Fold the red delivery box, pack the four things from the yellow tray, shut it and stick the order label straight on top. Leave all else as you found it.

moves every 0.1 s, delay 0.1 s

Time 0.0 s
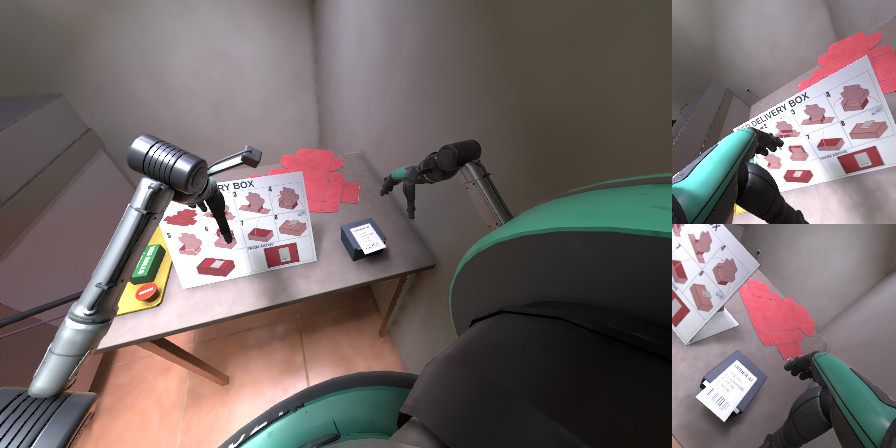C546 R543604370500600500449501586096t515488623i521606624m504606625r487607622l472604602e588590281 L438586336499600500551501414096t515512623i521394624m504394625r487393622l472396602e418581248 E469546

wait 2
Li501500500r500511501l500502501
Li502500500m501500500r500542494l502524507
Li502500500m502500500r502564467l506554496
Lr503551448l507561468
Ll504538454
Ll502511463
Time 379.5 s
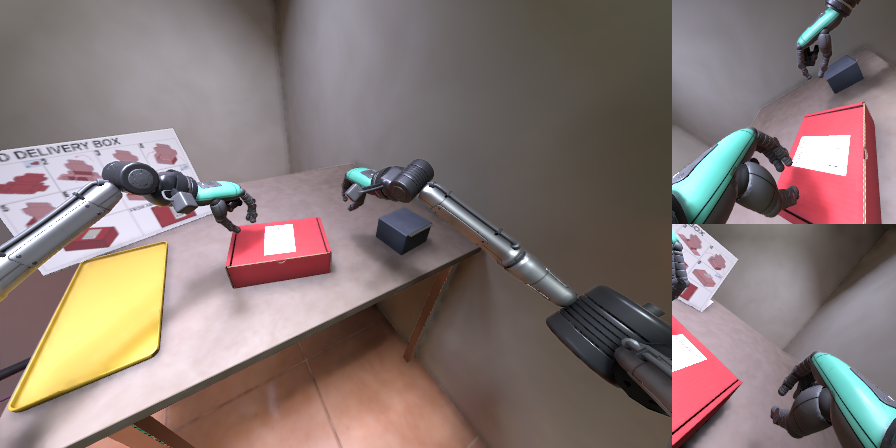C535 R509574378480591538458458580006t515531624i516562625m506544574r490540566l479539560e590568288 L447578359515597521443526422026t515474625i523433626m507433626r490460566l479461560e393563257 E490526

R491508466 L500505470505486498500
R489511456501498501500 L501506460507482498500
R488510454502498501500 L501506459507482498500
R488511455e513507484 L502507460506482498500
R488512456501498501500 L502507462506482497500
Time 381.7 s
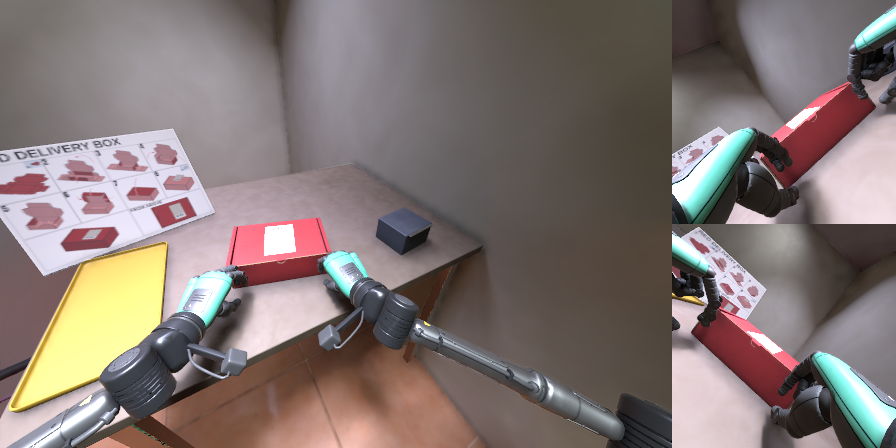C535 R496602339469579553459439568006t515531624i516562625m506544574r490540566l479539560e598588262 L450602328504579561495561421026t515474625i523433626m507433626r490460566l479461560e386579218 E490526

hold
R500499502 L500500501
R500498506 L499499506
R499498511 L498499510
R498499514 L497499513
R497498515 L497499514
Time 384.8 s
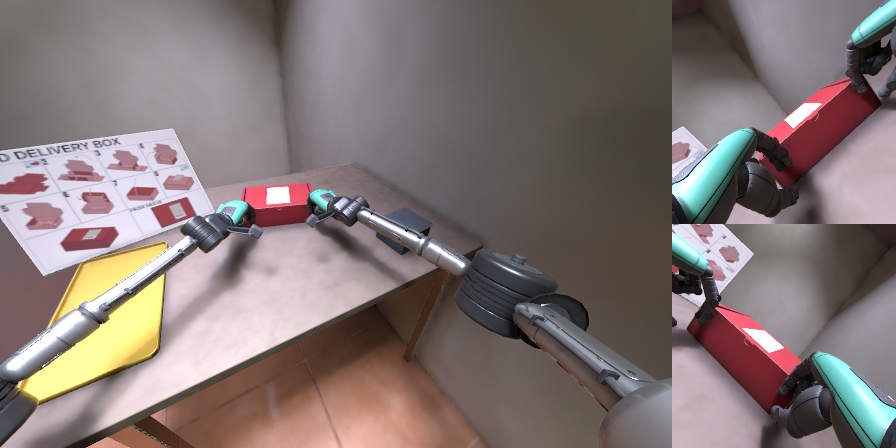C535 R482601405470585544453447571007t515531624i515562625m506544574r490540566l479539560e559563300 L437601390500585553499553415025t515474625i523433626m507433625r490460566l479461560e407573264 E490526

hold
Ri500500501
Rt500499500i500501500 Lt500499500m500501500
R503496487498500499500t500493500i500506500 L503494489499500500500t500504499i500495499m501495499
R508488469497500498500t500488500i500512500 L509485471497500500500t500510499i500489499m501489499
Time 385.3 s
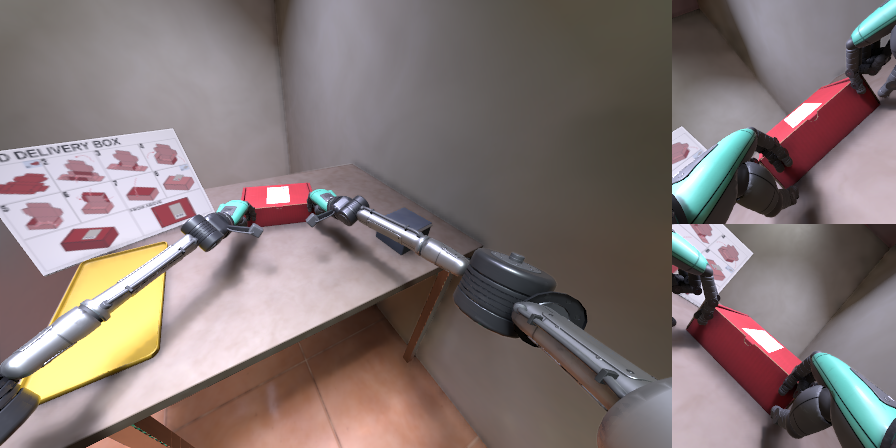C535 R483601403471585543453448571009t515530624i515564625m506544574r490540566l479539560e561563300 L437601389500585552499552415026t515474625i523433626m506433626r490460566l479461560e406573263 E490526

R514478457495502497500t500484500i499515500e546506490 L512472461494500500500t500515500i500485500m500484500
R515471454494504496500i500511500e542498491 L512462463492501500500t500518500i500483500m500483500
R514468456493505496500e534492493 L510456469491501500500t500518500i500482500m500483500
R512468458493505496500t500498500i500502500 L508455473491501500500t500513500m500488500
R511469459493504496500 L504454474491499500500
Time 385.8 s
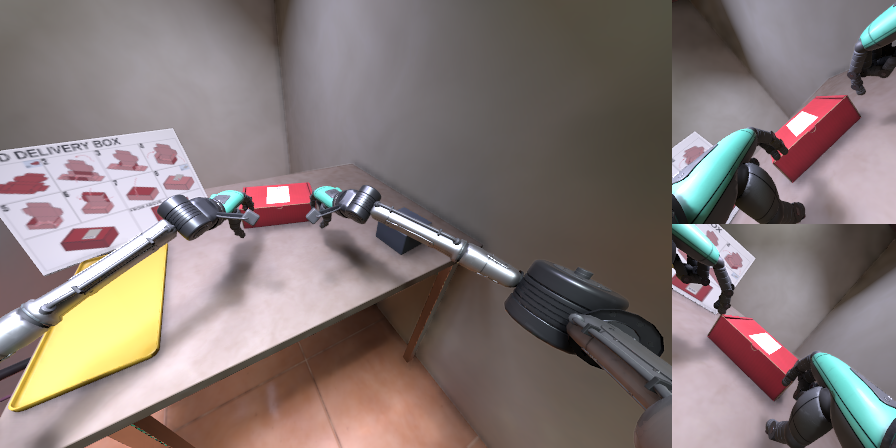C535 R490587382479590537456457579032t515514624i515579625m506544574r490540566l479539560e580563295 L442583372500591542499542409075t515498625i523407625m506408625r490460566l479461560e396567258 E490526

R510469460493501496500 L498454474492496499500
R508471461494497496500 L490455474493492499500e491478501
R506473462495493496500 L484456476494489499500e491478501
R504476463496489497500 L478458477495486500500e492479501
R502479464496485497500 L473459477495483499500e494481501
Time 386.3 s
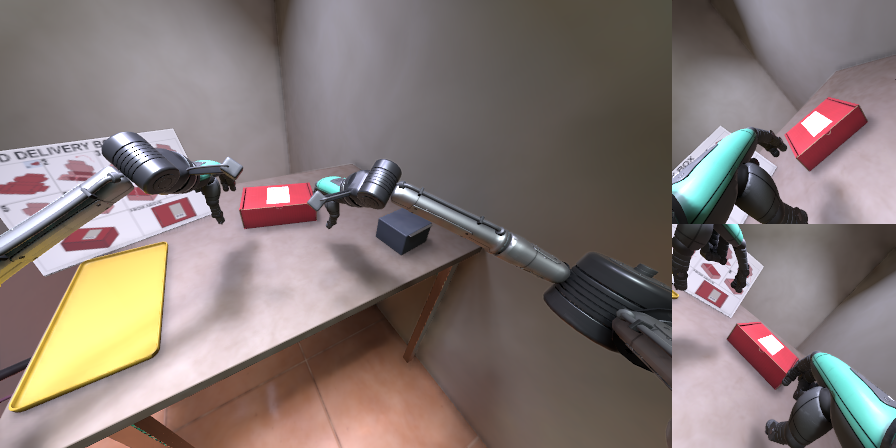C535 R494574364483594529450466580032t515514625i515579625m506544574r490540566l479539560e588558293 L437563360497595533511533406080t515501625i523406625m506406625r490460566l479461560e393558258 E490526

R501480465496483497500 L471458478496482499500e495479501
R500479466497481498500 L470458478496482499500
R500480466497481498500 L470460478496482500500
R500480466497481498500 L470460478496481499500
R500485474497485499500 L478469483497486499500
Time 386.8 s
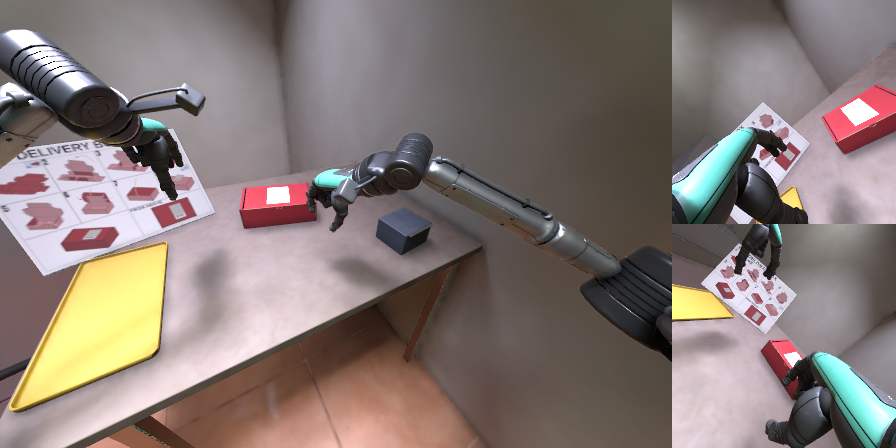C535 R494564345480596518425473560032t515514625i515579625m506544574r490540566l479539560e596552290 L420541347489597523543526414080t515501625i523406625m506406625r490460566l479461560e390547259 E490526

R500493487 L489484491498493500500
hold
hold
hold
Re497505501
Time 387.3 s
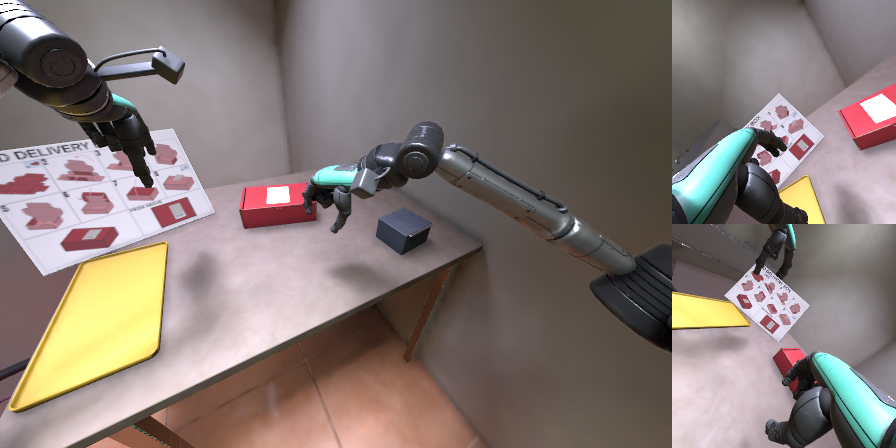C535 R494562341479597514421474556032t515514625i515579625m506544574r490540566l479539560e597551290 L418537345488597521549524416080t515501625i523406625m506406625r490460566l479461560e390545259 E490526

Re491519501
Re484530501
R499500500e479535501
R500500500501500499500e476536500
R500500500e472536499
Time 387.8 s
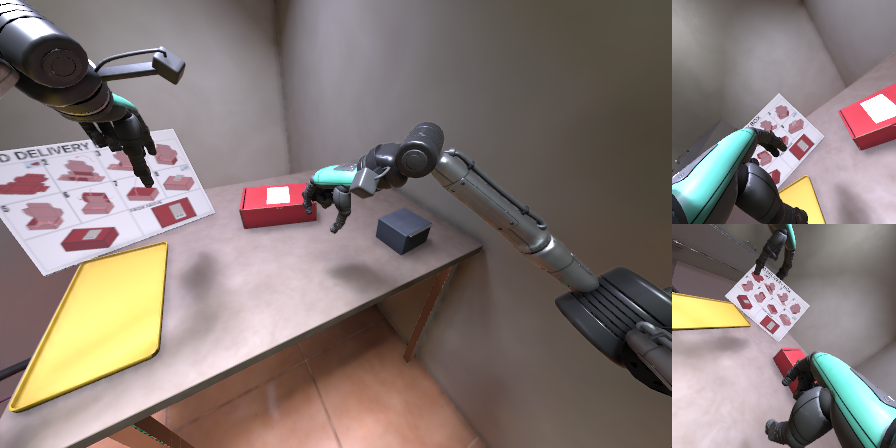C535 R494562341478597514421474556032t515514625i515579625m506544574r490540566l479539560e592561290 L418537345488597521549524416080t515501625i523406625m506406625r490460566l479461560e390544259 E490526

Re469534497
Re466533496
Re462531495
Re459529493
Re458524492 L500499500
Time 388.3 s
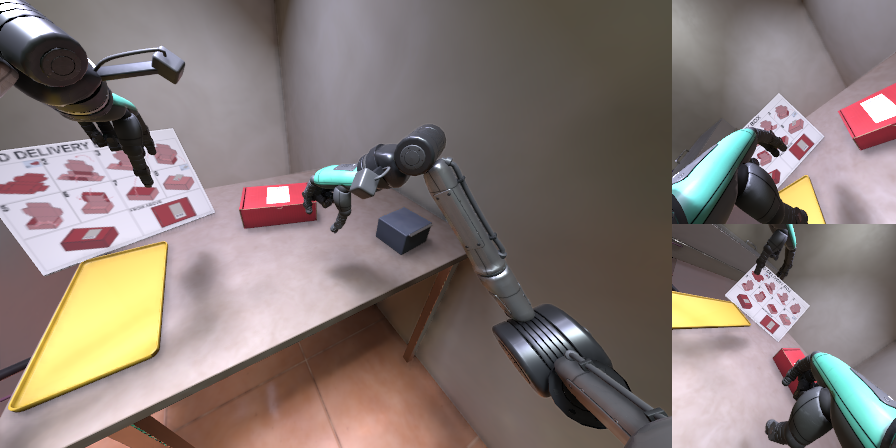C535 R494562341479597515421474555032t515514625i515579625m506544574r490540566l479539560e571582287 L418537345488597521549524416080t515501625i523406625m506406625r490460566l479461560e390544259 E490526

Re471515494
R500500499
hold
R500500500
hold
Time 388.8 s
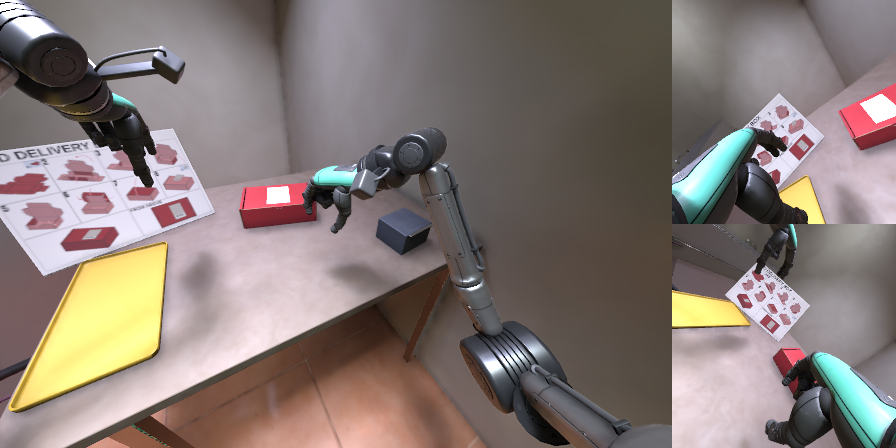C535 R494562341479597515421474555032t515514625i515579625m506544574r490540566l479539560e564586286 L418537345488597521549524416080t515501625i523406625m506406625r490460566l479461560e390544259 E490526

B501499500
B505495497
B513487492
B521478487
B528470483
B532466480
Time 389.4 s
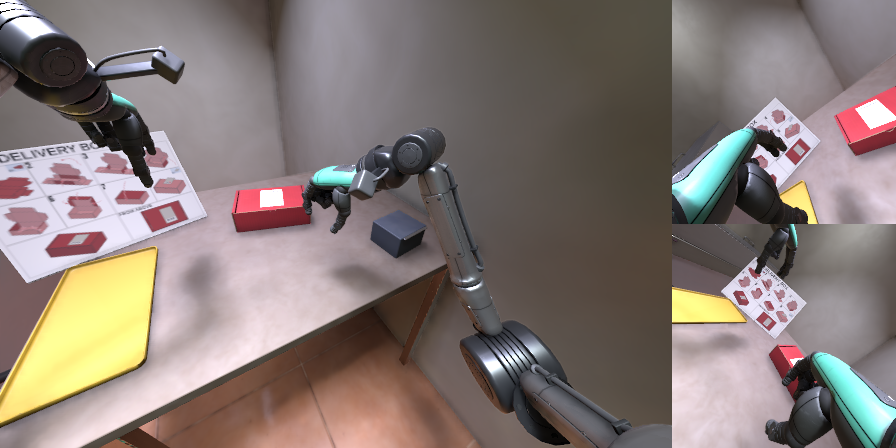C535 R494562341479597515421474555032t515514625i515579625m506544574r490540566l479539560e567586288 L418537345488597522549525416080t515501625i523406625m506406625r490460566l479461560e392545263 E490526

B533465480
B531468481
B526473484
B518480488
R498499497500500500500 B510489494
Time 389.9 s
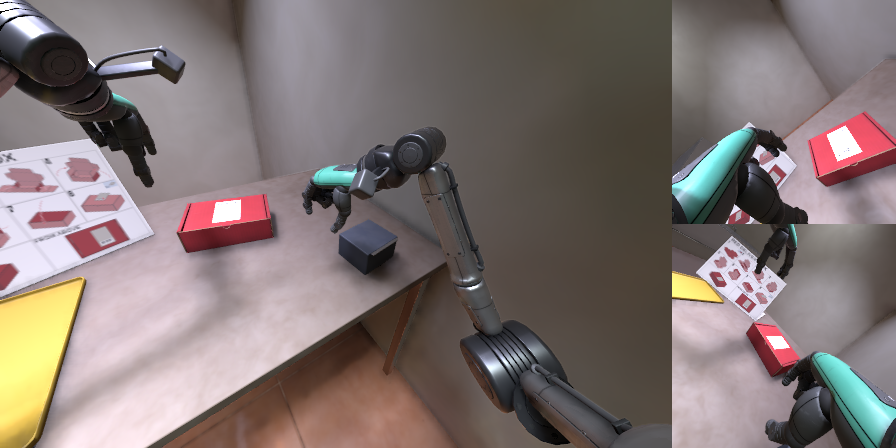C536 R494562341479597515421474555032t515514625i515579625m506544574r490540566l479539560e564585286 L418537345488597521549524416080t515501625i523406625m506406625r490460566l479461560e390544260 E490526

R498498496 B505497497
B507502496
B515503493
B523503490
B530503487
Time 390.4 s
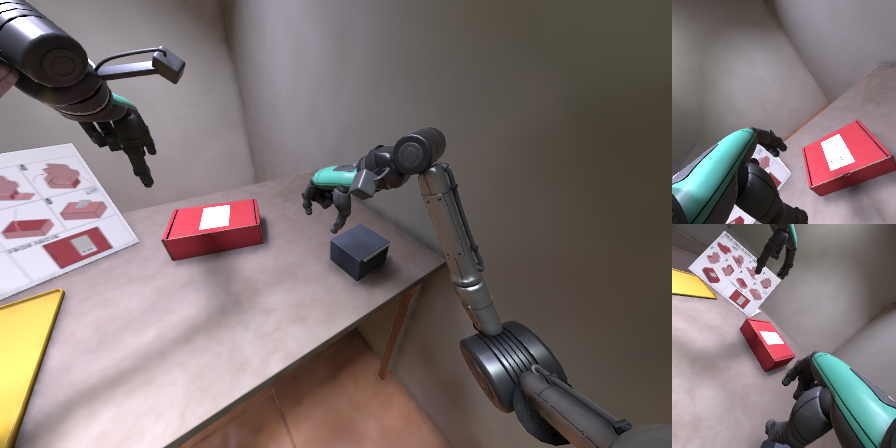C535 R494561341479597515421474555032t515514625i515579625m506544574r490540566l479539560e564586289 L418536345488597522549525416080t515501625i523406625m506406625r490460566l479461560e390545263 E490526

B534504484
B536504483
B535504483
R500499499 B533504485
B529504486
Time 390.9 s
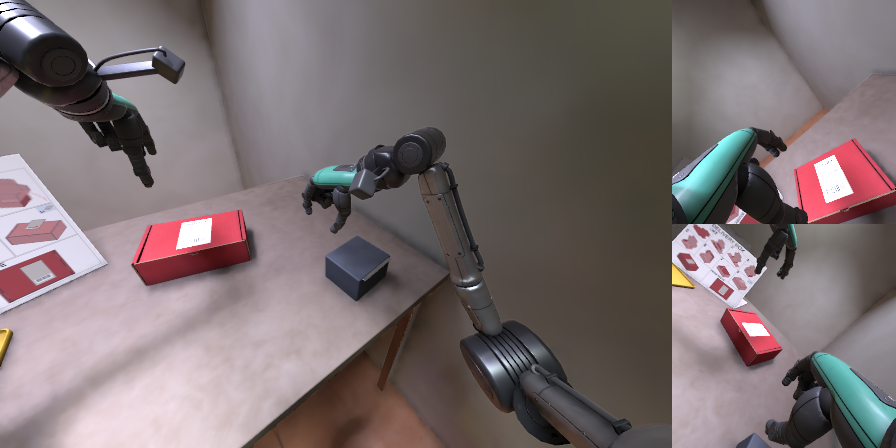C535 R494562341479597515421474555032t515514625i515579625m506544574r490540566l479539560e564586287 L418537345488597521549524416080t515501625i523406625m506406625r490460566l479461560e390544262 E490526

B523503489
B517502492
B509501496
hold
hold
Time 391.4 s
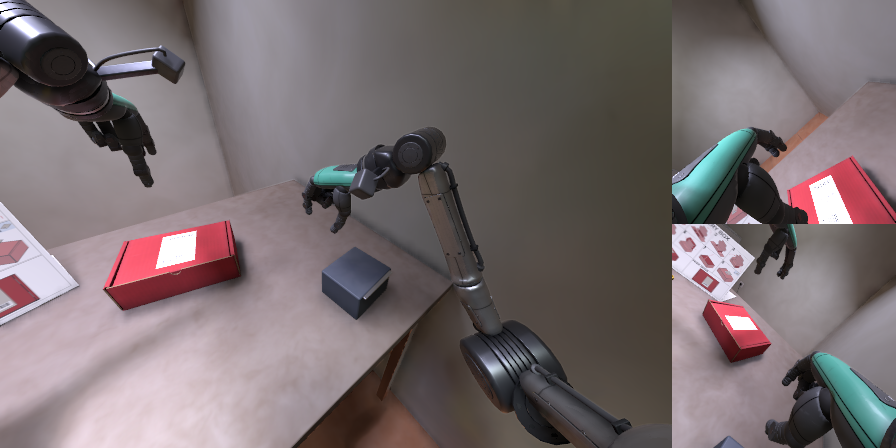C535 R494562341479597514421474556032t515514625i515579625m506544574r490540566l479539560e564585285 L418537345488597521549524416080t515501625i523406625m506406625r490460566l479461560e390544259 E490526

hold
hold
hold
E502500
E520500
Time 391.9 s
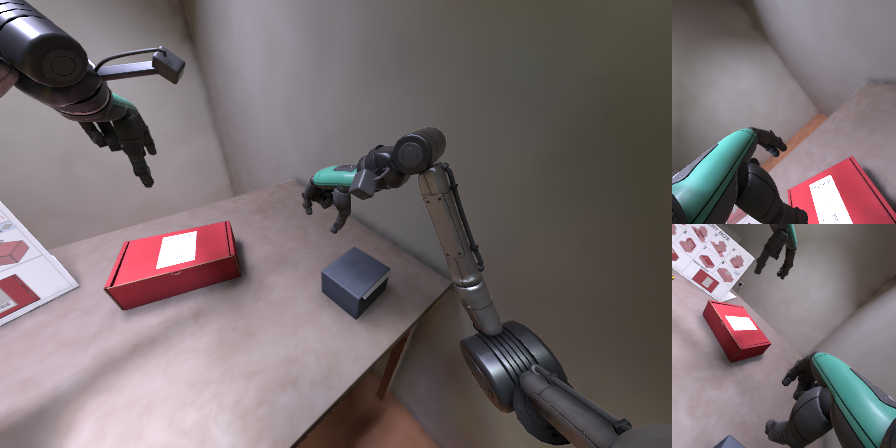C535 R494562341479597515421474555032t515514625i515579625m506544574r490540566l479539560e564586286 L418537345488597521549524416080t515501625i523406625m506406625r490460566l479461560e390544259 E490526

E550500
E585500
E612500
E624501
E616501
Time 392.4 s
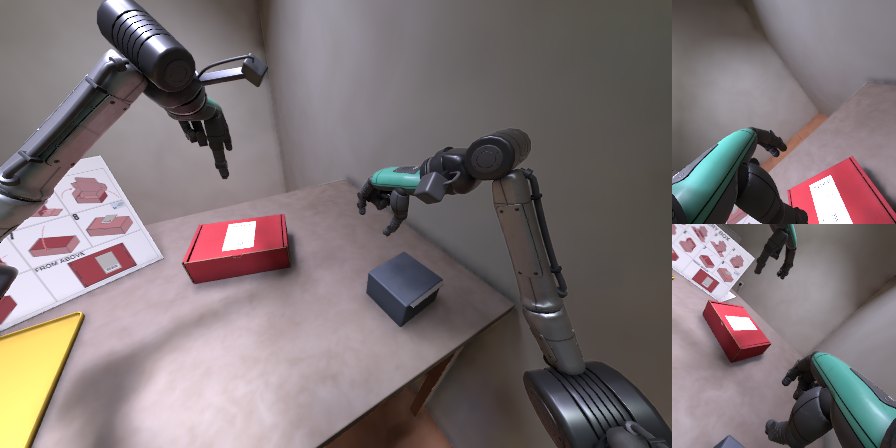C535 R532562336485597521444474578032t515514625i515579625m506544574r490540566l479539560e580586261 L461537365495597524518524405080t515501625i523406625m506406625r490460566l479461560e407544294 E509526

E591501
hold
hold
hold
hold
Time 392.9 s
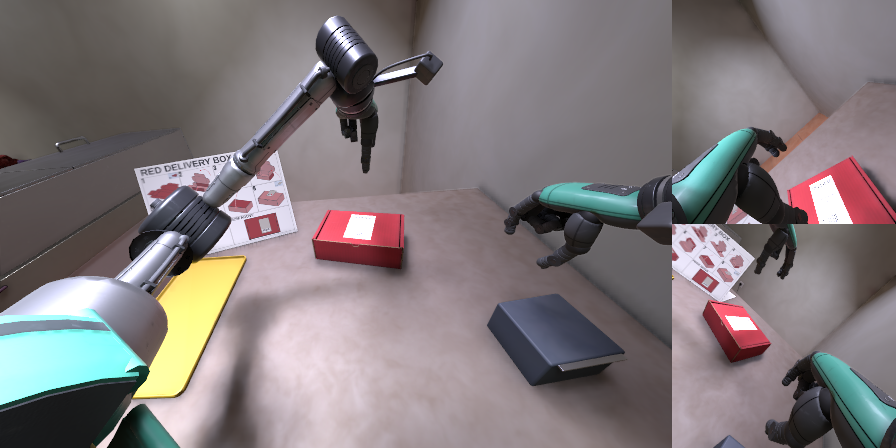C534 R571562317494597525476474594032t515514625i515579625m506544574r490540566l479539560e587586229 L515537370505597524482524405080t515501625i523406625m506406625r490460566l479461560e439545323 E531526

hold
hold
hold
L480499507500497500500
L460499514500495500500
L448499518500494500500
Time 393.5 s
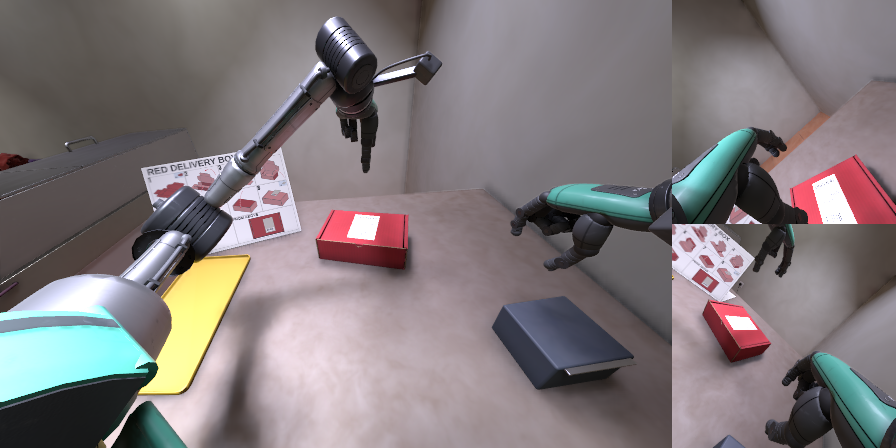C534 R571562316494597525477474594032t515514625i515579625m506544574r490540566l479539560e587586229 L508537372504597524485524404080t515501625i523406625m506406625r490460566l479461560e433545322 E531526

L448499517500494500500
L449499517500493500500
L450499517500493500500e465496486
L450499517500493501500
L449498518500493501500
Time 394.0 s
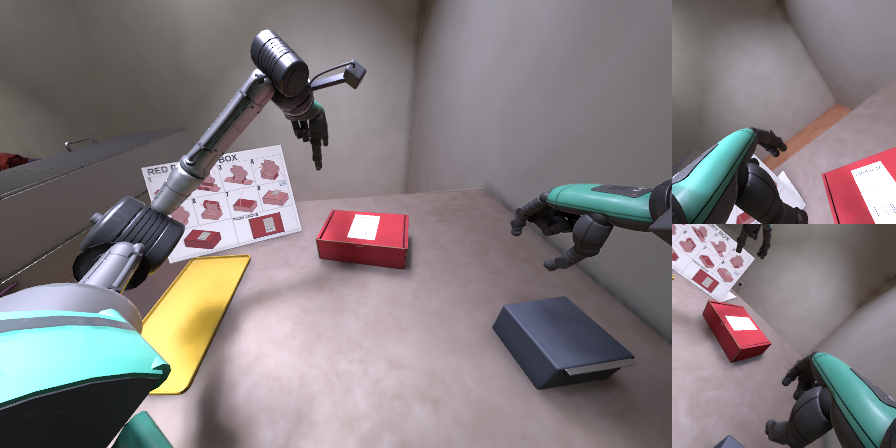C534 R571562316494597525477474594032t515514625i515579625m506544574r490540566l479539560e587586229 L482537381501597524496524403080t515501625i523406625m506406625r490460566l479461560e416544316 E531526

L449499518500494500500
L450499518500494500500
L450499517500494500500
L450498517500493500500
L450499517500493500500
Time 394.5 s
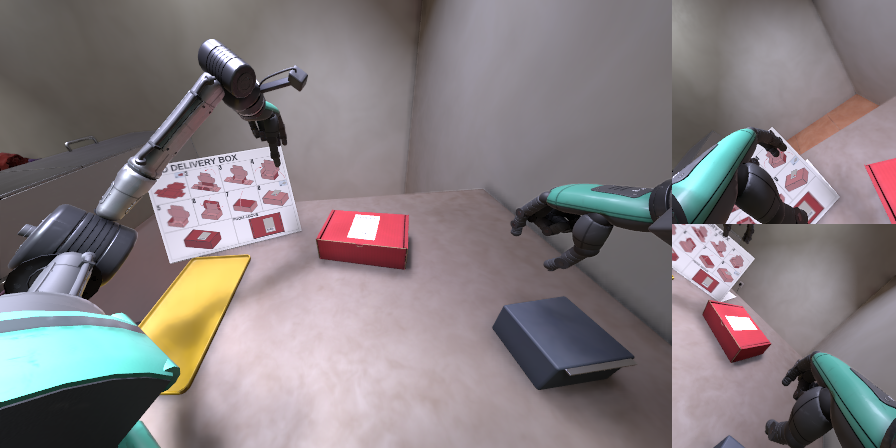C534 R571562316494597525477474594032t515514625i515579625m506544574r490540566l479539560e587586229 L459537390499597524506524403080t515501625i523406625m506406625r490460566l479461560e406543309 E531526

L450499518501493500500
L450499518501494501500
L450499517500494500500
L450499517500493500500
L449499518500493500500
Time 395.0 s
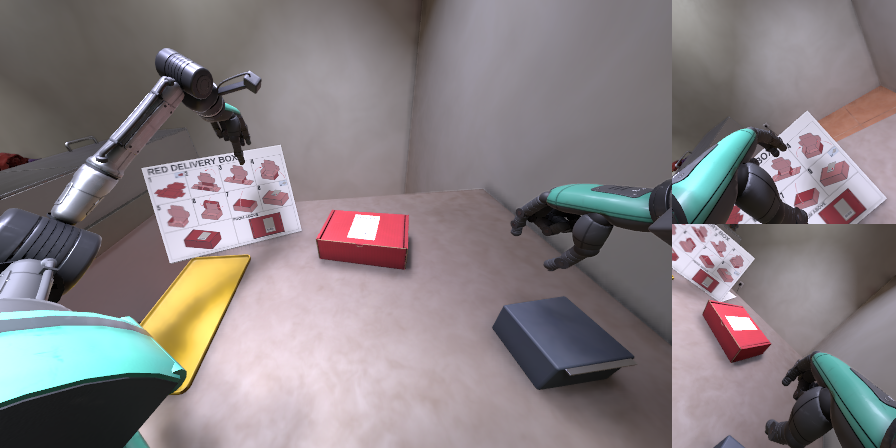C534 R571562316494597525477474594032t515514625i515579625m506544574r490540566l479539560e588586229 L430536400496597523518524405080t515501625i523406625m506406625r490460566l479461560e398539303 E531526

L450499518500493501500
L451499518500494501500e500496500
L455500522501495500500
L460502528501495500500
L470506537500497500500
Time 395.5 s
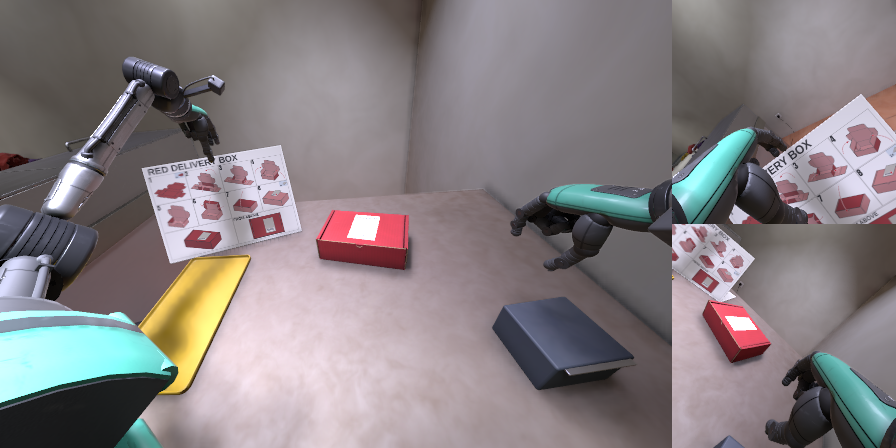C534 R571562316494597525477474594032t515514625i515579625m506544574r490540566l479539560e588586229 L406537411494597523528524407080t515501625i523406625m506406625r490460566l479461560e401539306 E531526

L480508542499498500500
L492506530
L499502513500500501500
L500498501
hold
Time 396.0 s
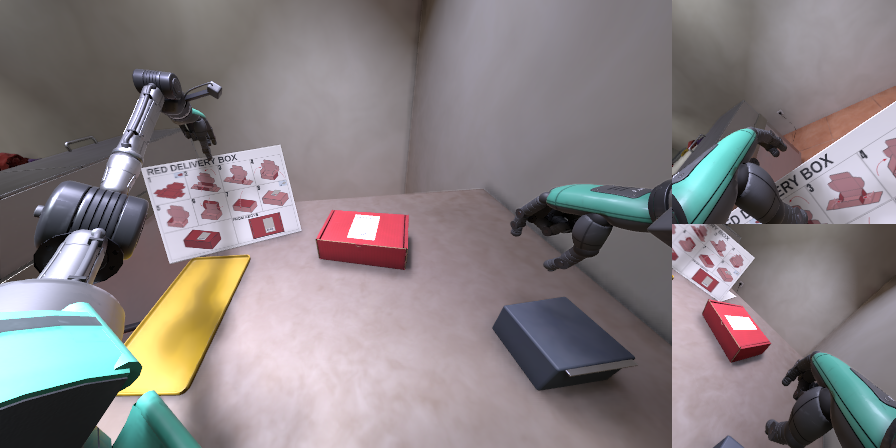C534 R571562316494597525477474594032t515514625i515579625m506544574r490540566l479539560e587586229 L400539423494598521529522407080t515501625i523406625m506406625r490460566l479461560e413536314 E531526

L500500500t500499500i500503500m500502500
L500505503498500500500t500493500i500509500m500508500
L500510504495500499500t500489500i500513500m500512500
L500513504494499498500t500489500i500512500m500512500
L500514502495499498500t500491500i500506500m500505500
